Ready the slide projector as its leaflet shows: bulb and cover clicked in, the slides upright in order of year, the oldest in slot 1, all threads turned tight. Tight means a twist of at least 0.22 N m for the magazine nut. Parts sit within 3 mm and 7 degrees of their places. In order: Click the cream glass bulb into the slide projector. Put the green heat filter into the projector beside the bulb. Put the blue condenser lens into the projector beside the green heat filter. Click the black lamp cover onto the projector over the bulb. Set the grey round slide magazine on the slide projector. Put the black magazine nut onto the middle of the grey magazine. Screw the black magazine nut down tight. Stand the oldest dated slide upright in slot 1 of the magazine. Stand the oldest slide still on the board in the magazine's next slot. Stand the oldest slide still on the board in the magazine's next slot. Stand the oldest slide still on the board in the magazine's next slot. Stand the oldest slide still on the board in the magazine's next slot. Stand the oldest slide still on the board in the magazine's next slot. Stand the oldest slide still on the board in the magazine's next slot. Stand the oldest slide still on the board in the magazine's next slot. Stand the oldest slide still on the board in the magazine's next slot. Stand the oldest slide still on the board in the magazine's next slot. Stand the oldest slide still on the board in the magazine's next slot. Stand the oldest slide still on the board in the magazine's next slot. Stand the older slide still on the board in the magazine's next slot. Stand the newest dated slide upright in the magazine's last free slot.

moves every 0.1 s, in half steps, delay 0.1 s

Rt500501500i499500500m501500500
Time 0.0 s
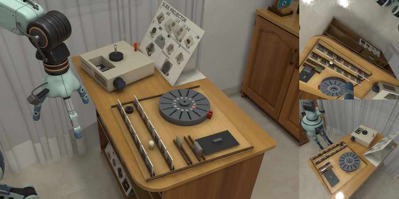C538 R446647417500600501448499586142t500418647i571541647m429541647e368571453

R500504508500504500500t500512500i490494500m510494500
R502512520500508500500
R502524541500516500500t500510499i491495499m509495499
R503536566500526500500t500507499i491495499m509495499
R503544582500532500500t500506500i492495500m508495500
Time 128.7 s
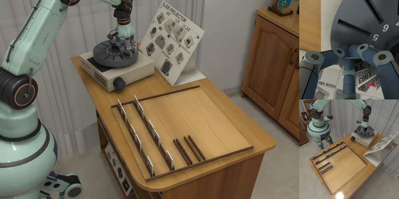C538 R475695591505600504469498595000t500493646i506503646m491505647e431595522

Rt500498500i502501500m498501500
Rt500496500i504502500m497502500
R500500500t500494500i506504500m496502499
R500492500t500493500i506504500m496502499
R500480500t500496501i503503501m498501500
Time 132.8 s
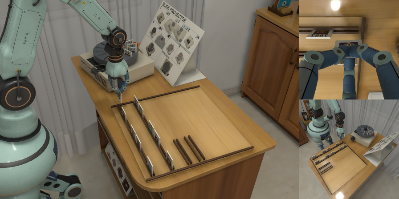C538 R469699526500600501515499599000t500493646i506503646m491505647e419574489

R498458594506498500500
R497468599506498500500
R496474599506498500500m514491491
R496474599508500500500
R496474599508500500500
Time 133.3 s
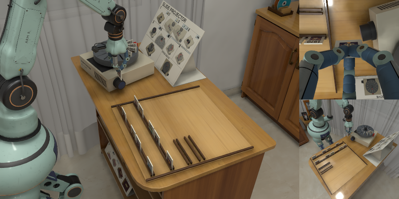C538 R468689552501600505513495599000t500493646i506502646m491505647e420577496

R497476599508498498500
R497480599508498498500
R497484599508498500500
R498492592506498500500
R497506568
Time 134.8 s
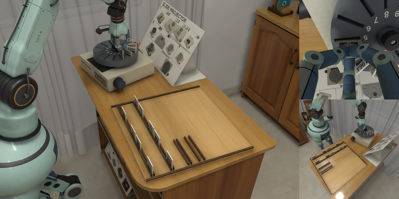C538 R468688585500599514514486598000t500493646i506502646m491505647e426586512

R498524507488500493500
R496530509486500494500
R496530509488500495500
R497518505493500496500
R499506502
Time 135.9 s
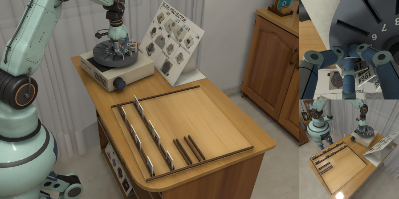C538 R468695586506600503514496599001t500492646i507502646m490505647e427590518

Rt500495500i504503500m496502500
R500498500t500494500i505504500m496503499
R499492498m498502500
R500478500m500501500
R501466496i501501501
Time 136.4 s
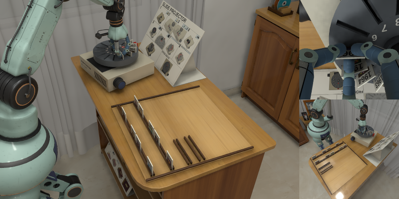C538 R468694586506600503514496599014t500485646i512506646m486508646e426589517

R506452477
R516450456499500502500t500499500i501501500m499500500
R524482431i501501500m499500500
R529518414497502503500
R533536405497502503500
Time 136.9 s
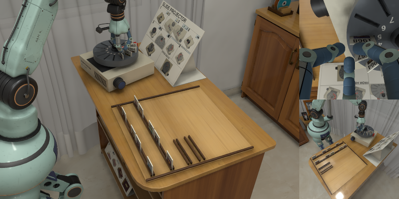C538 R472686575504600503514497599016t500484646i514508646m486508647e426584508

R533538405
R531538406499500502500
R531538406497500503500
R533540405497502503500
R533544407497502503500
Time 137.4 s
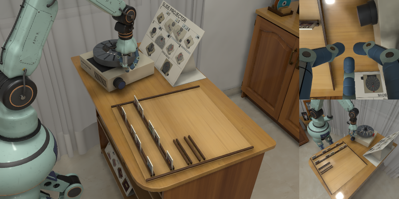C538 R480697549502600501515498599016t500484646i514508647m486508647e429582500

R529548414
R527550421496500501500
R519542444
R510532470
R503520489
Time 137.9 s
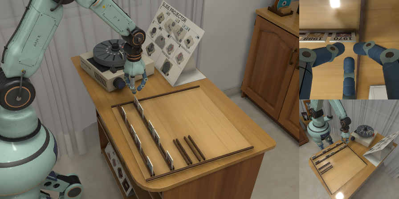C538 R487709530500600500516500599016t500484646i514508647m486508647e436584497

hold
hold
hold
R498516499
R497530497t500505500i496498500m504498500
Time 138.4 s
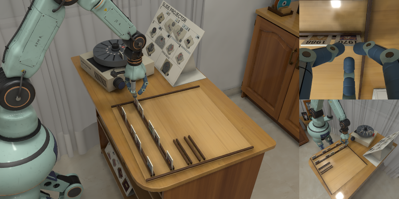C538 R487711529500600499516501599016t500484646i514508647m486508647e437585497

R499534498
R500528500t500505500i496497500m504497500
R500518500t500505500i495497500m505497500
R500508500t500505500
Rt500499500i495498500m500500499
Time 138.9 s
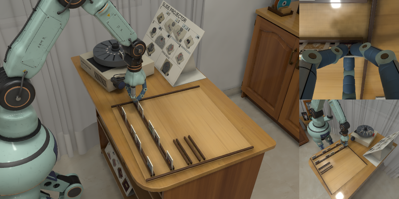C538 R487718529500600499516501599004t500491647i509504647m490506648e440588499

R499500498t500501499i498499499m503498498
R500486500t500505497i493497496m509495495
R500464500t500510495i489494492m514492492
R498434501t500511494i486493491m516491491
R495412506500502500500
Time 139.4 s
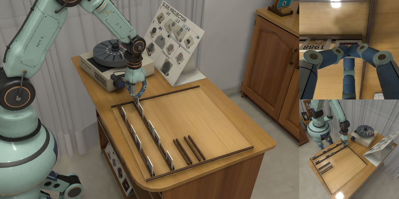C538 R487710529500600499516501599001t500492646i506503646m491505646e436584497

R484412530502506499500t500510495
R471424558504512499500
R462442578504516499500
R458454585506518498500
R455462588508518498500
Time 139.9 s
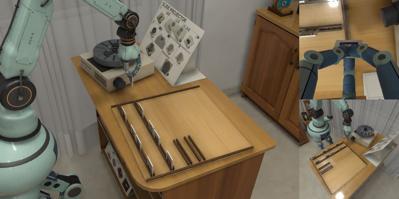C538 R479691544502600502527497596000t500493646i506503646m491505647e424578495

R453464591508518498500
R452466593508518498500
R453468591508520500500
R453470591508520500500
R455474590508518498500
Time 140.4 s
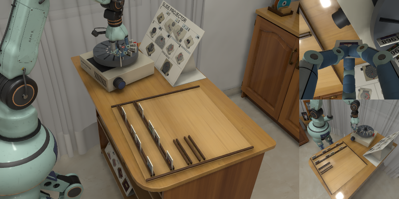C538 R467682569505600508543491590000t500493646i506503646m491505647e420578501

R455488590508518498500i487495493
R459506581506516500500
R475522549504510501500
R492532517
R500522500
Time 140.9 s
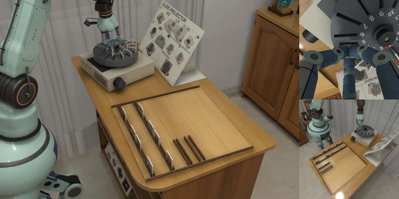C538 R458684585507599510553487584000t500493646i506503646m491505647e419581509

hold
R500500500
Rm515490490
R500502500
R503508497502500501500
R505516494
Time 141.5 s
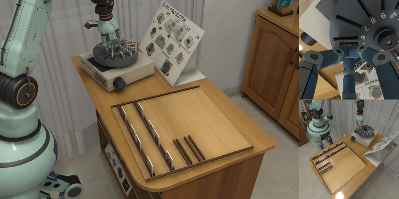C538 R458686585507599511553487584000t500493646i506503646m491505647e420582509

R504516491501500502500
R502514491
R499518498492500500500
R500526506485500500500
R501530512484500501500
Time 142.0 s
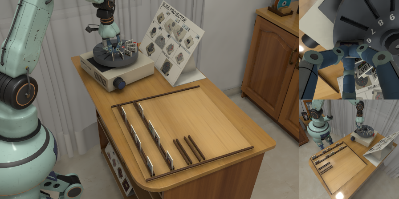C538 R459691584506600506553491584000t500493646i506503646m491505647e422584513

R501530510485500500500
R500518506492500500500
R499506502
R500504500i488496493
hold
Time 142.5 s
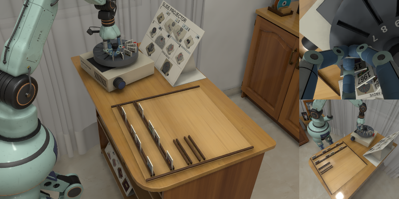C538 R459695585506600500553497585000t500493646i506503646m491505646e423588518

Rt500507496i491497495m512493493
R500506500t500502499i497499499m504497498
Rt500499500i501501500m499500500
Rt500497500i503502500m497502500
Rt500495500i504503500m496502500
R500498500t500494500i506504500m496503499
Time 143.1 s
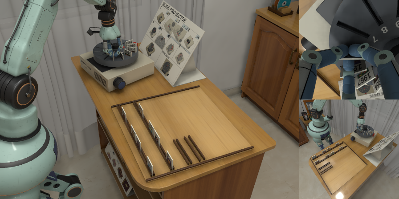C538 R459695585506600500553497585007t500489646i509504646m488506647e423588518

R500492500m498502499
R500480500m500501500
R503466495
R511454474500498500500
R522454448500494500500t500499500i501501500m499500500
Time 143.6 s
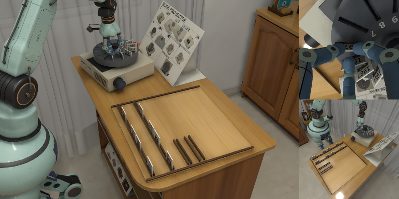C538 R460689583506600500553497585015t500485646i514507646m486508647e422585514

R534472423499492502500m499500500
R540496409499492502500
R543512404498490501500
R542516407498490501500
R543518406498490501500
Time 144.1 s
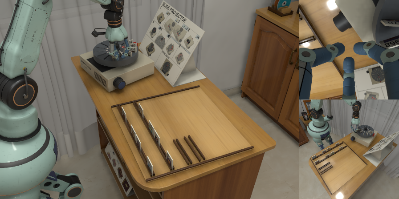C538 R470687560504600500545498589017t500484646i514508646m486508647e422579501

R543520404498490501500
R541520405498490501500
R543520404498490501500
R543520404498490501500
R543520404498490501500
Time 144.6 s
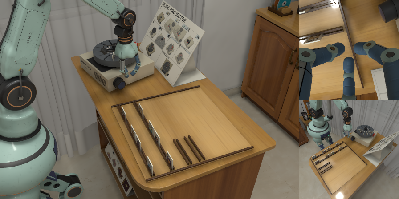C538 R482693534503600501537498593017t500484646i514508646m486508647e424577492

R542520407498490501500
R542520407498492501500
R543520406498492501500
R543520404496490501500
R543520404498490501500
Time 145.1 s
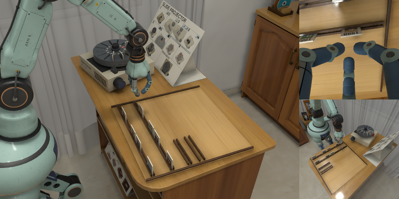C538 R494698508501600500528499596017t500484646i514508646m486508647e430578486

R543520404498490501500
R542522407498490501500
R542524409498490501500
R541528411498490501500
R537534418498492501500
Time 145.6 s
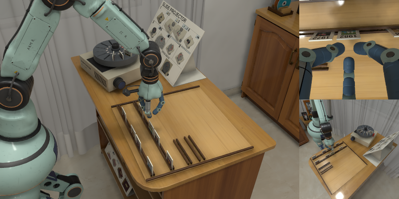C538 R505704483500600501519499598017t500484646i514508646m486508647e440583479

R527534442
R514528469498498499500
R505516488
hold
R501500502500500500500
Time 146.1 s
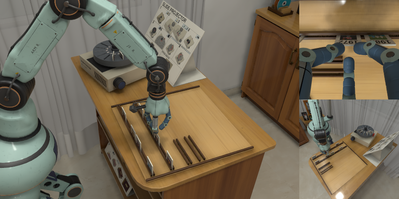C538 R509710474500600500516500599017t500484646i514508646m486508647e446587477

hold
R500500500
R500502500
R498516499500498500500
R497530497t500504500i496498500m504498500
R497534497
R499530498t500504500i496498500m505498500
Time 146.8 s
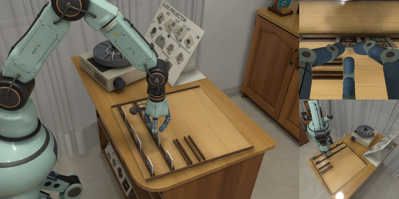C538 R509714474500600500515500599013t500486646i513507646m487507647e449589476

R500518500t500504500i496498500m505498500
R500508500t500504500i496498500m505497500
Rt500502500i496498500m500500499
R500498500t500498500i495498500m500500499
R500484500t500498500i495497500
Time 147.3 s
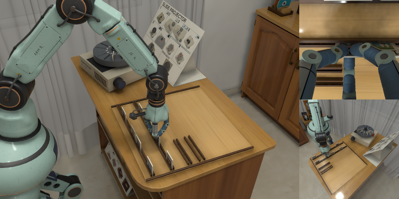C538 R508718474500600500515500599005t500490647i509504647m490506647e450590476

R500462500t500504498i495498497m507496497
R499432502t500509496i491495493m513493493
R495410510500502500500t500512494i487494490m517491490
R482416537500508500500t500510495
R465434566501514498500i488494492m515491491
